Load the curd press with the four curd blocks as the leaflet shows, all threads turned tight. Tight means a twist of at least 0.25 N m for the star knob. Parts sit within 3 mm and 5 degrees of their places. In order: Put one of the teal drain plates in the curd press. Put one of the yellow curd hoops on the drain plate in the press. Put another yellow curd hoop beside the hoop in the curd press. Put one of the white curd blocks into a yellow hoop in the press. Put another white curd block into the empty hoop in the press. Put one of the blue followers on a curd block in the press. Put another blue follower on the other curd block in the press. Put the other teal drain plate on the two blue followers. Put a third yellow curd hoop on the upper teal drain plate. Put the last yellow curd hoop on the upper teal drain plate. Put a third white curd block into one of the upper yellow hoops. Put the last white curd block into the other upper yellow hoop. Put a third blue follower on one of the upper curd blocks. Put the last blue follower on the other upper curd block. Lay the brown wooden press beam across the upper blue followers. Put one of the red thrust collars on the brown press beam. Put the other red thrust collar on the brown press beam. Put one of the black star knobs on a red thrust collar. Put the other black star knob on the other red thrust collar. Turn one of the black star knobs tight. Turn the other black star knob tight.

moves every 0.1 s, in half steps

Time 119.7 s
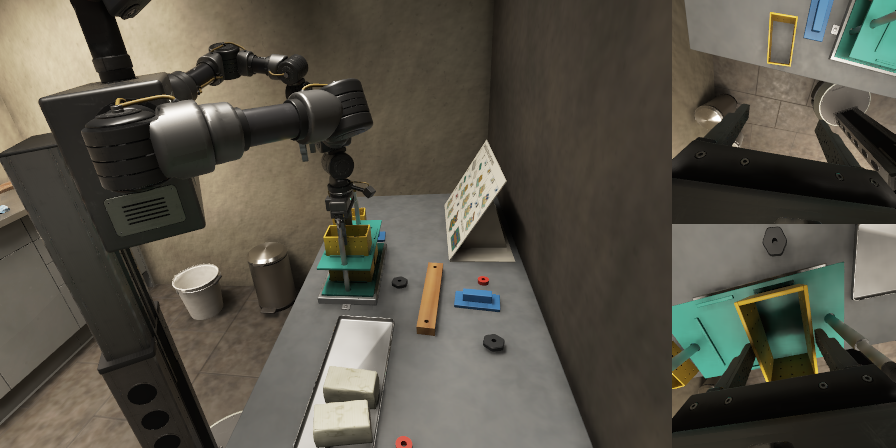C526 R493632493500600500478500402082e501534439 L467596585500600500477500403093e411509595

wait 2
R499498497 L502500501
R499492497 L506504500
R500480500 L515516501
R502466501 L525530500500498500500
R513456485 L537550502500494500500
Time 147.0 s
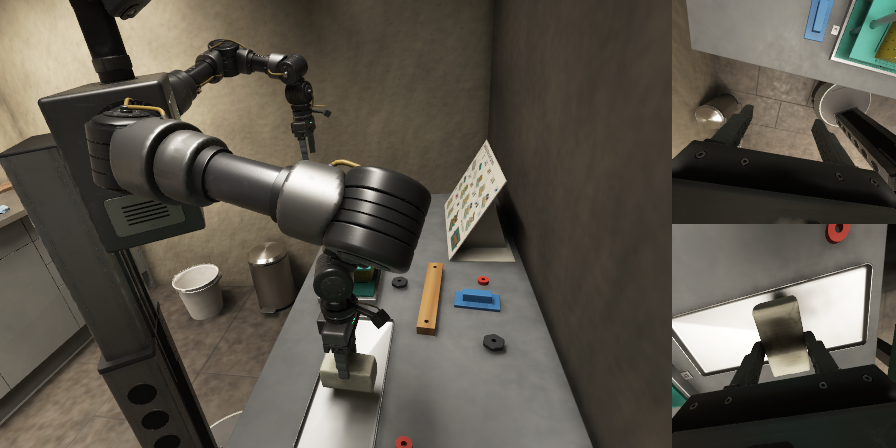C526 R488651394500600500473500404055e506548344 L467595585500600500478500403082e411507595

R500480544500504500500
R498490531
R498492518
R497496508
hold
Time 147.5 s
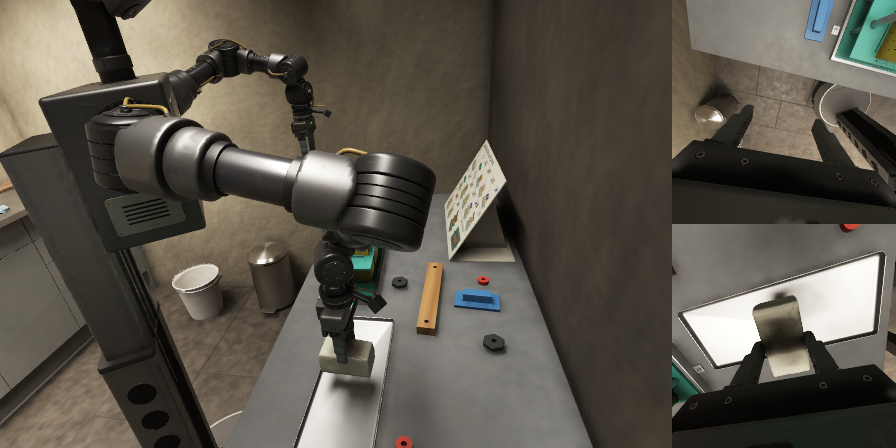C526 R488649400500600500471500404055e510547352 L468595585500600500478500403082e411507595

R500498500
hold
hold
B503500505
B513500517
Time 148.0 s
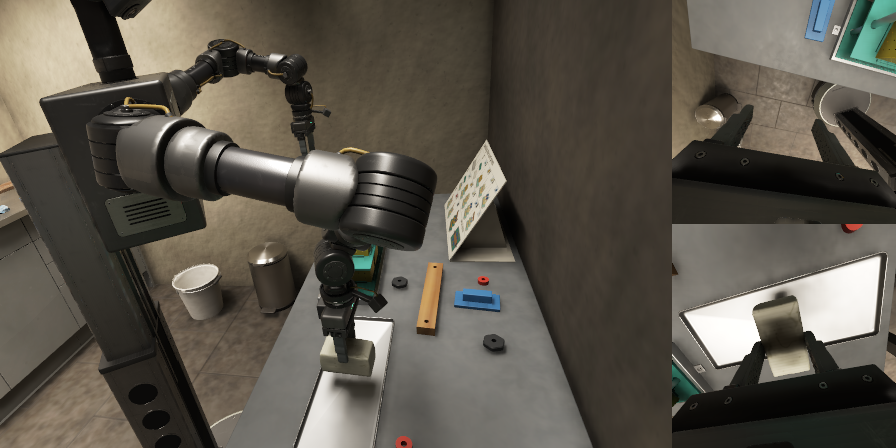C526 R489649401500600500472500404055e510547353 L467595586500600500478500402082e410507595

L499500502 B526501535
R506500506 B538502552
L507508511 B546502561
L503508509 B548503562
B545502560
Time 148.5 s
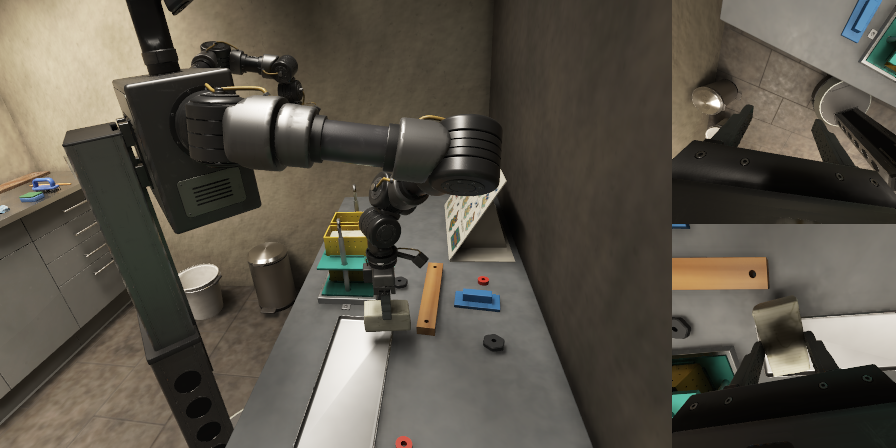C526 R516649434500600500492500400055e543547386 L456596610500600500499500400082e399507606

B536502549
R492494493500500500500 B525501533
L494494492 B511500516
R496496492 L500494494
hold
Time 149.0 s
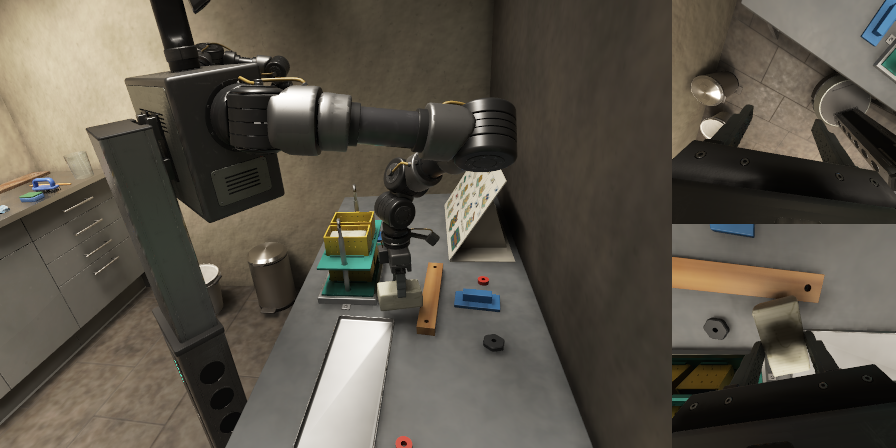C526 R523649447500600500500500400055e558547407 L450596618500600500507500400082e392507611

R497498495
hold
hold
hold
hold
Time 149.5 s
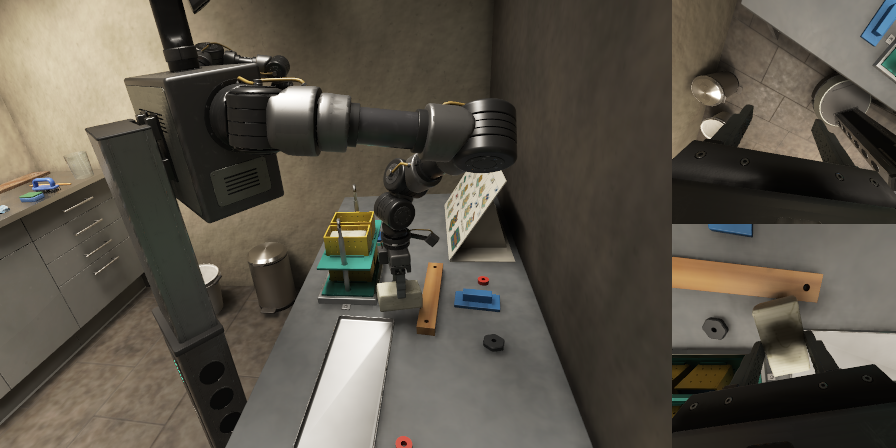C526 R523649447500600500500500400055e558547407 L450596618500600500507500400082e392507611

hold
hold
hold
R499492502
R499482504
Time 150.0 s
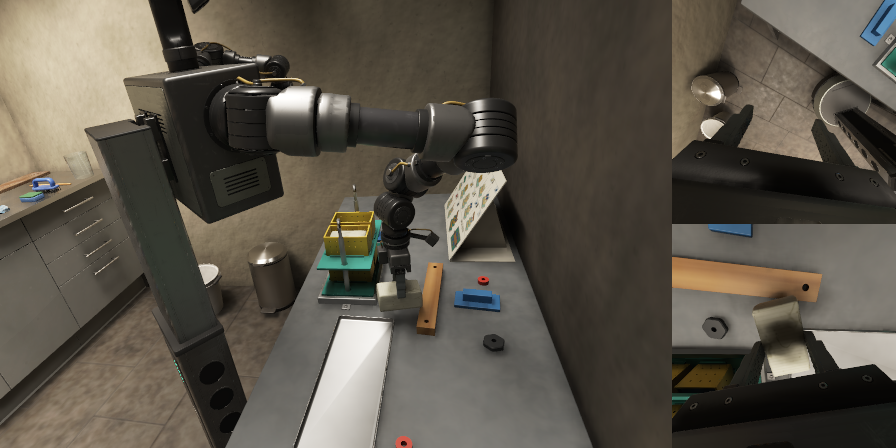C526 R523648447500600500500500400055e558547407 L450595618500600500507500400082e392507611

R497464508500502500500
R494444513500504500500
R494422525500504500500
R489404540500506500500
R484396560500508500500e506416571
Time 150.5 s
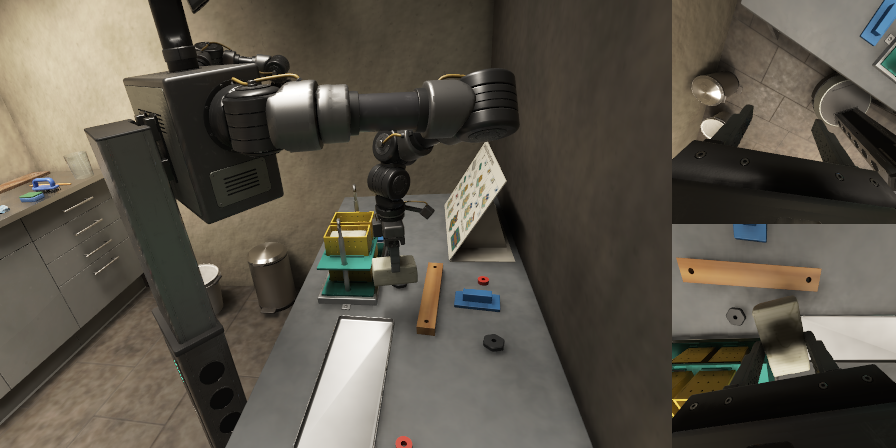C526 R521630453500600500496500400055e559536413 L450595618500600500507500400082e392507611

R480396573500510500500e495408591
R477408589500510500500e485414602
R471422600500510500500e477430606
R465438613500510500500e471444613
R459458617500510500500e461462618
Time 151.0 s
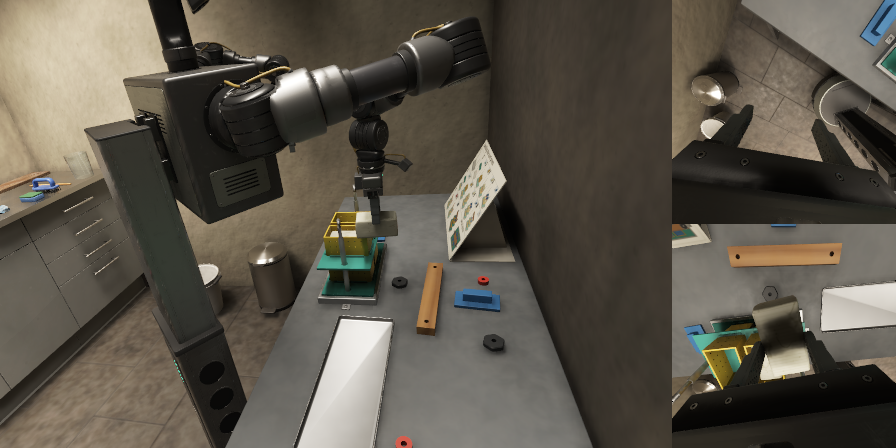C526 R514610478500600500487500401055e555516439 L450595618500600500507500400082e392507610

R453482621500510500500e456484618
R449500620500510500500e448502618
R451510614500508500500e448510605
R459512604502506501500e447514590
R470510585502506501500
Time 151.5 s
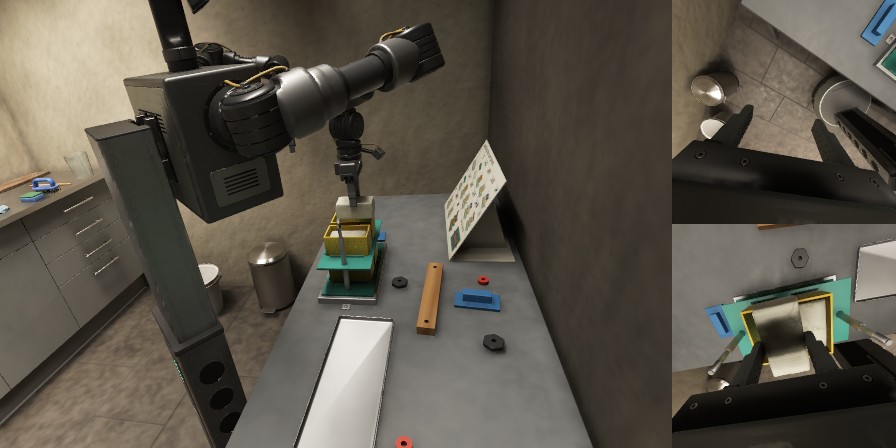C526 R502611507500600499480499402055e542516467 L449596618500600500507500400082e392507610

R479506563
R485504537502502501500
R491502520
R497500508
hold
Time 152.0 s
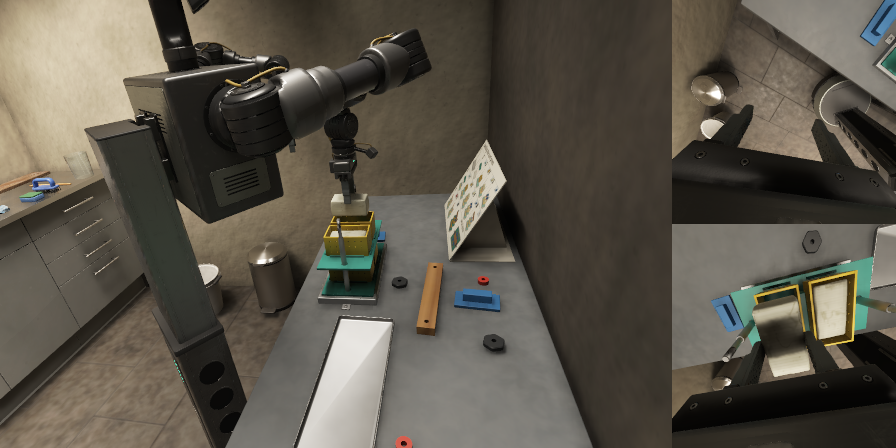C526 R499612515500600500478500402055e537518475 L450595618500600500507500400082e392507611

hold
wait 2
R500502500
R502508501
R503522499
R503534499
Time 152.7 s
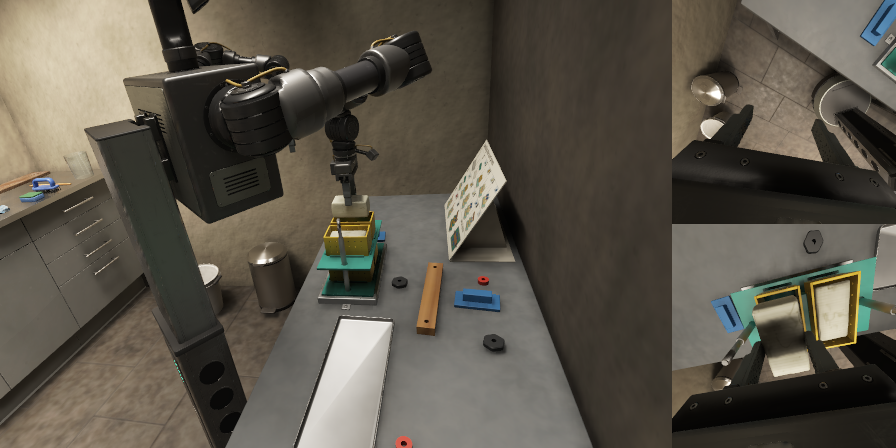C526 R499615515500600500478500402055e537519475 L450595618500600500507500400082e392507611

R501544498
R501546498
R499538497
R500526500
R500514500
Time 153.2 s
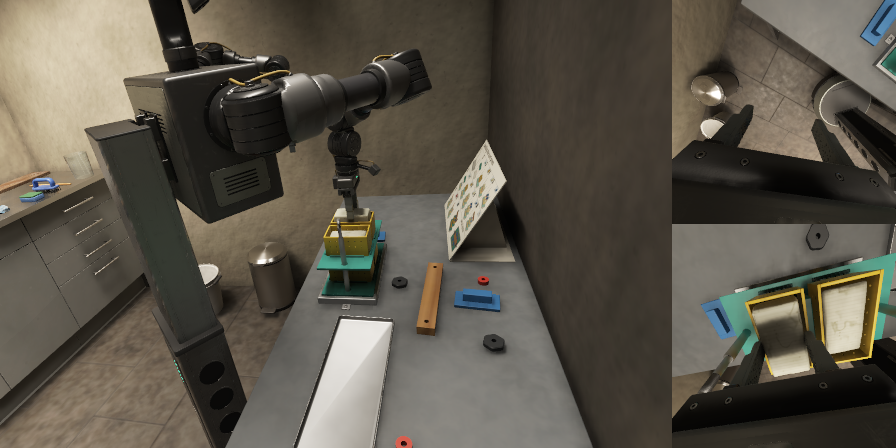C526 R500625515500600500478500402055e537528476 L450595618500600500507500400082e392507611

R500508500
hold
hold
hold
R498498499500502500504 L500500500500500500468
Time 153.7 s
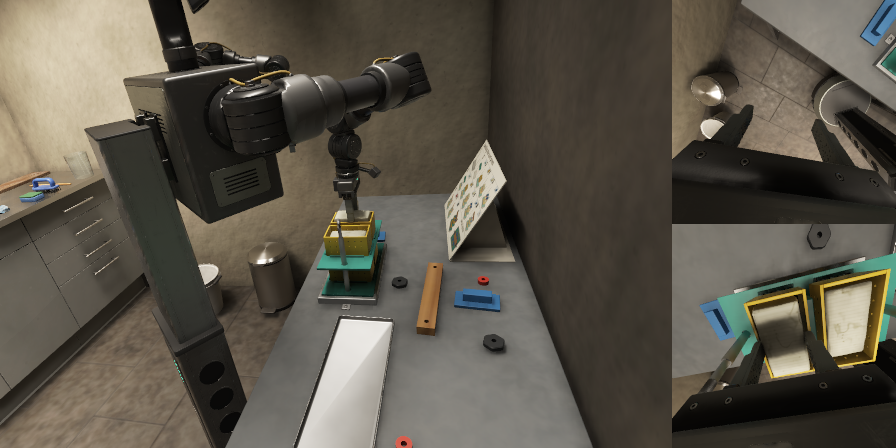C526 R500626515500600500478500402055e537529476 L450595618500600500507500400082e392507611

hold
hold
hold
hold
hold
R501498498 L501498496
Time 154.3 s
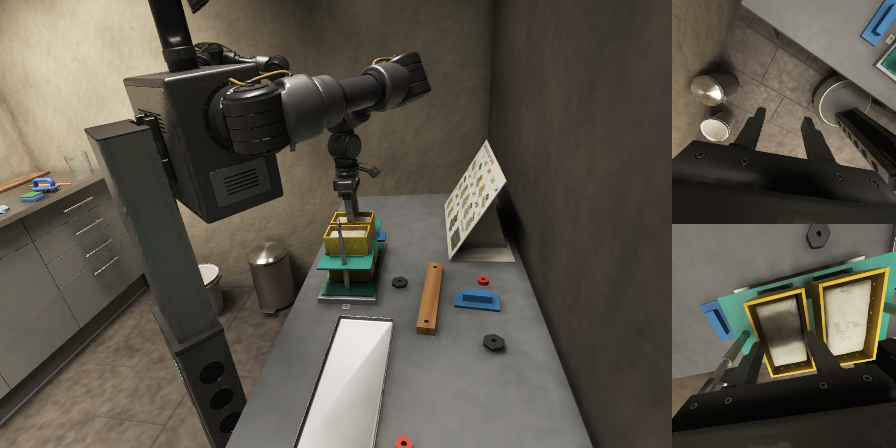C526 R499626515500600500477500403059e537529476 L450596618500600500507500400050e392507611

R500494500 L507498492
R506486494 L518502483
R518480483e515476482 L531508470
R541474465 L546520456
R562470447 L561534442500502500500
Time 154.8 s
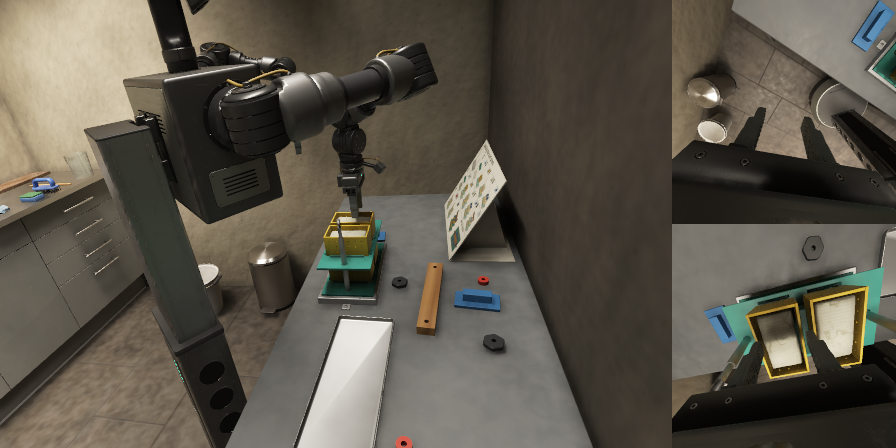C526 R505622510500600500477500403059e540525472 L457598611500600500507500400050e399508610

R578468429 L573550432500504500500
R590466418 L580564425500506500500
R597464412e551460386 L579572427500508500500e598538478
R599462411 L577576429500510500500e598540472
R599462411 L575578428501510498500
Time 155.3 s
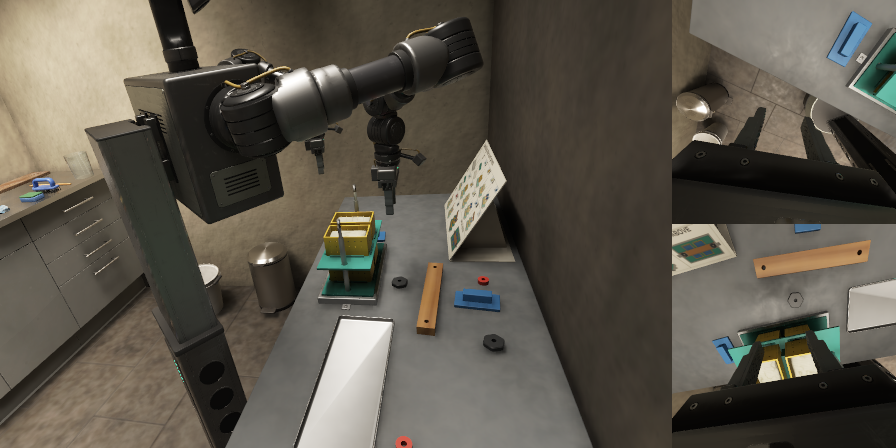C526 R529612489499600500477500403059e554516444 L477616593499600500500500400050e423516605

R599464411 L575580428501512498500
R599466411 L577578429501512498500
R599466411e506472388 L578578429500512500500
R599464411e499476396 L578578429500512500500
R599464413e494482405 L578576431501512498500
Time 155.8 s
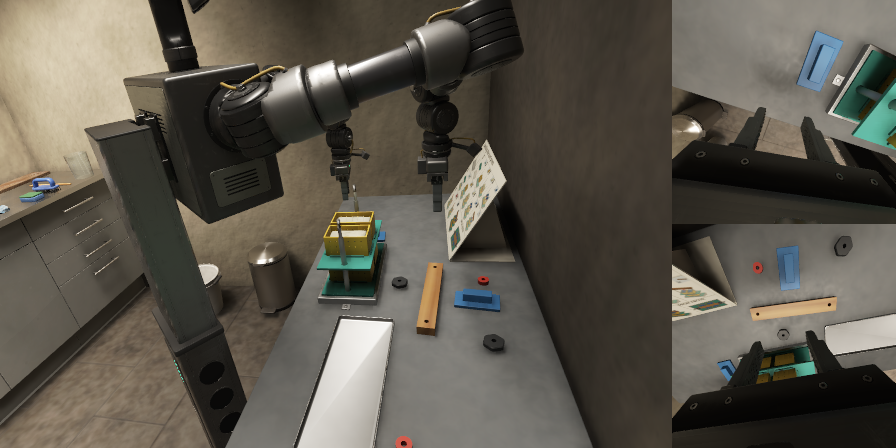C526 R555603466499600500477500403059e558509413 L498637574499600500489500401050e447532592

R594466413 L573572434501510498500
R589468418 L569566439501508498500
R577472427 L562558447501506498500
R562478441 L550546458501504498500
R543486460 L535532472501504498500
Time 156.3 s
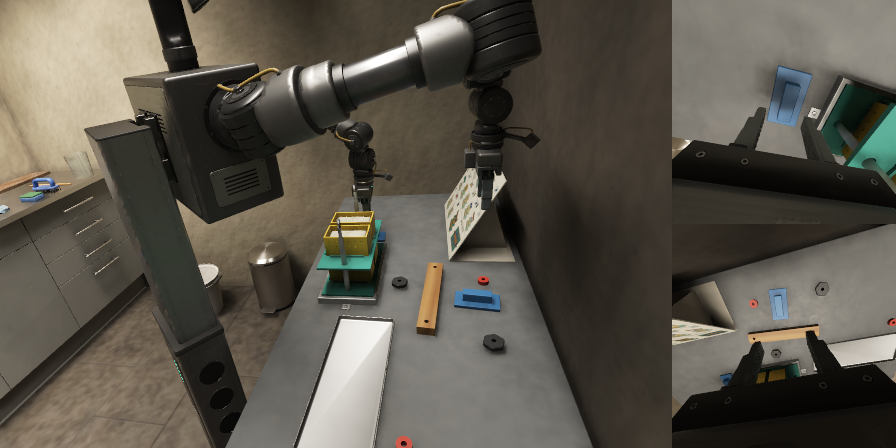C526 R575596447499600501477500403059e555507394 L514652560500600500483500401050e464546572

R525492477 L520518485
R509494491 L508510494
R503496499 L502502501
hold
hold
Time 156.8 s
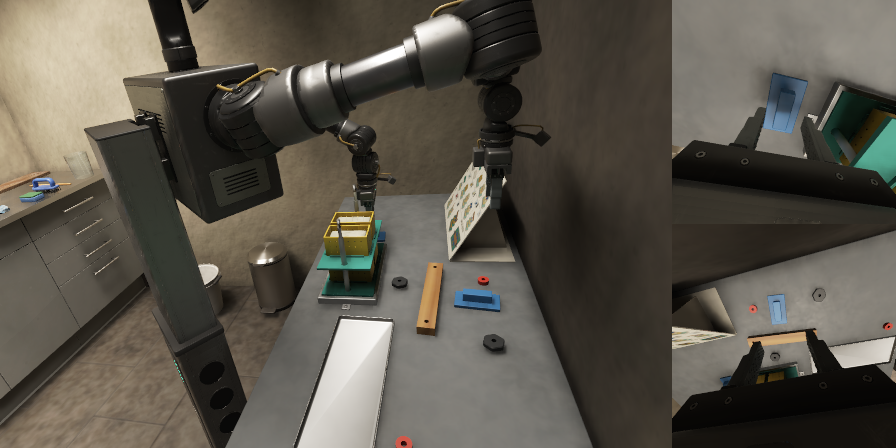C526 R578595445500600500477500403059e555507392 L515654559500600501482501402050e466549568

hold
L496506501
L491516503500502500500
L486534504497504501500
L488548504
L491554501500502500500
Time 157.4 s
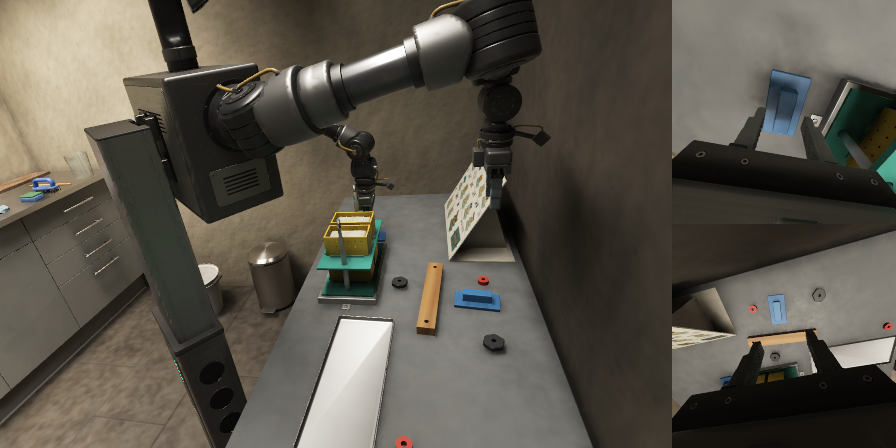C526 R578595445500600500477500403059e555507392 L513660559500600499481499402050e465553567

L496548501
L500532500
L500516500
L500506500
hold
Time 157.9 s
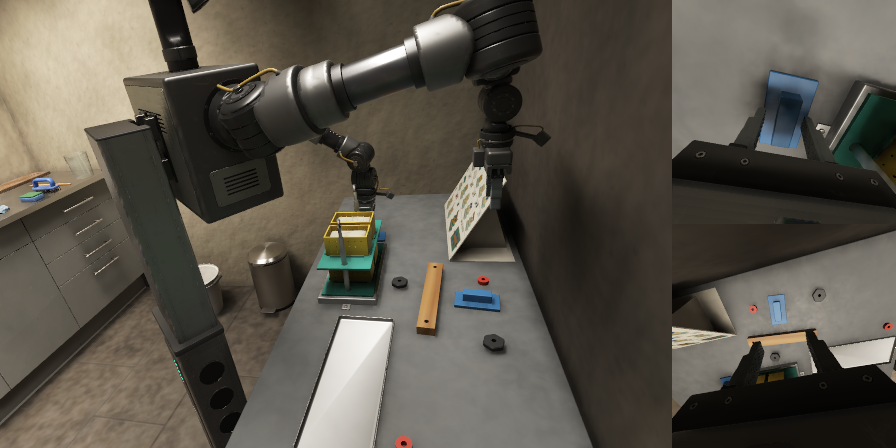C526 R578595445500600500477500403059e555507392 L513668559500600500480500402050e465559564

L500500500
hold
hold
L500500500500500500466
hold
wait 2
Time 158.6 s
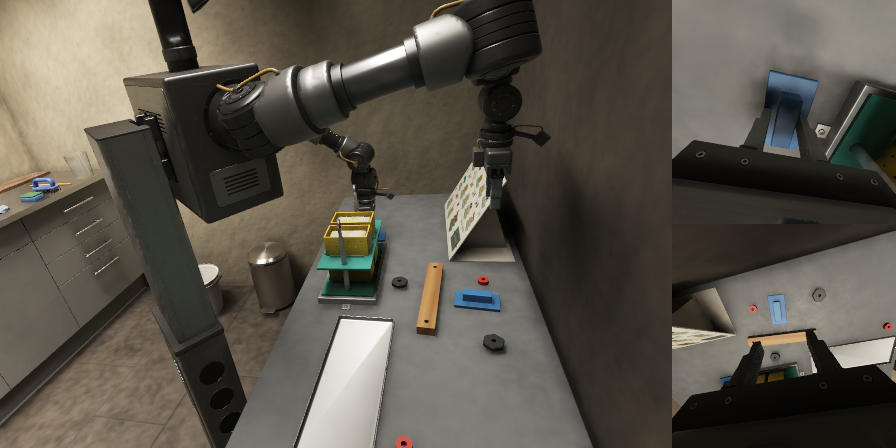C526 R578595445500600500477500403059e555507392 L513668560500600500480500402029e465559563

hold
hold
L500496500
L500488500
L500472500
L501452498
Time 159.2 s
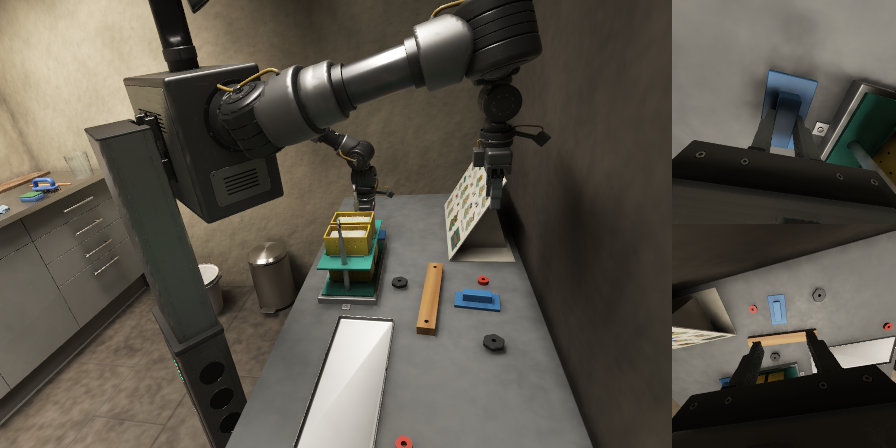C526 R578595445499600500477500403059e555507392 L513665559500600500480500402025e465557565

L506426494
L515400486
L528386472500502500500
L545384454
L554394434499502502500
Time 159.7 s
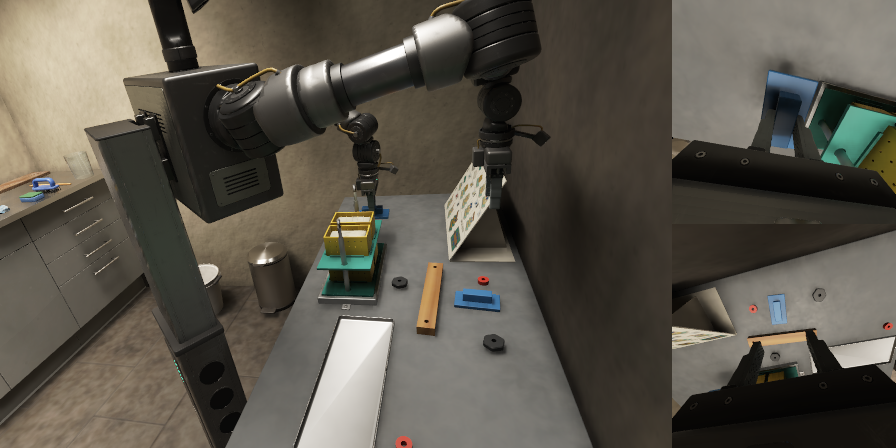C526 R578595445500600500477500403059e555507392 L519641554501600500479500402025e467540568

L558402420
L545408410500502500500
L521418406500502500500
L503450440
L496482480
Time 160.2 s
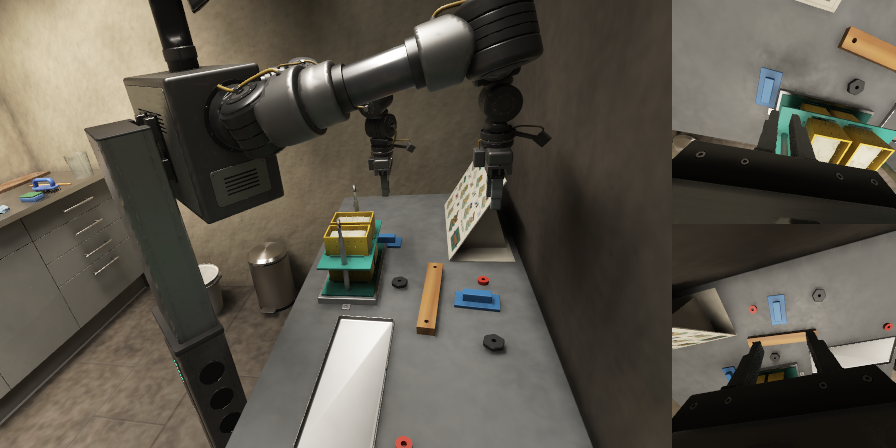C526 R578595445499600500477500403059e555507392 L528619533500600500478500402016e475527554

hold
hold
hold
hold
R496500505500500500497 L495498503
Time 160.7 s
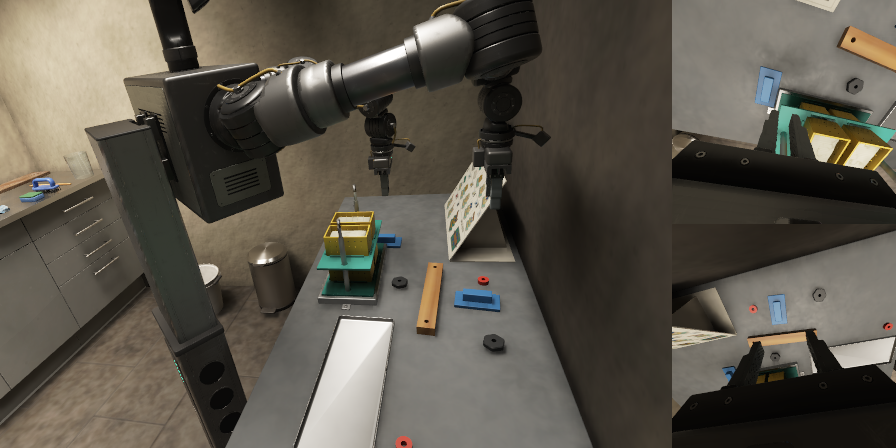C526 R578595445499600500477500403059e555507392 L528619534500600500478500402016e475527554

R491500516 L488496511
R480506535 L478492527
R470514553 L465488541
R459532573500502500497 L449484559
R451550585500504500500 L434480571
